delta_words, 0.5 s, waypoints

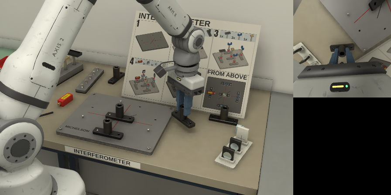R 118 599 973, 1 100 0, -55 0 83, 22. Base. Camera 670, 1 50 87, 100 -1 0

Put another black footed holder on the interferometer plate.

R left 80 up 2 near 2 cw 45 close 10 B500500500
